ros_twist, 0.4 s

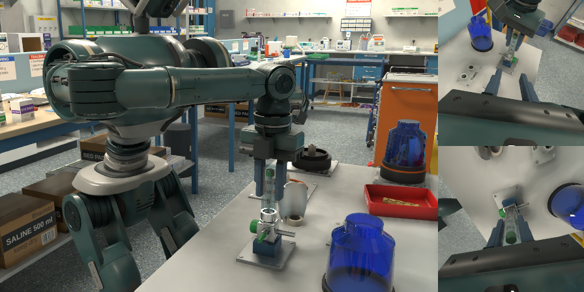R 482 -99 132, 0 0 -100, 99 12 0, 28. L 402 46 200, 38 -72 -58, -88 -47 0, 38. Base. Camera 875 -748 433, -60 75 -27, 78 62 0

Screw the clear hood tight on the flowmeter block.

right_twist: {linear: {x: 0.000, y: 0.000, z: 0.000}, angular: {x: 0.00, y: 0.00, z: -0.11}}
right_gripper: {position: 0.022}
left_twist: {linear: {x: 0.000, y: 0.000, z: 0.000}, angular: {x: 0.00, y: 0.00, z: 0.00}}
left_gripper: {position: 0.038}
cmd_vel: {linear: {x: 0.000, y: 0.000}, angular: {z: 0.000}}
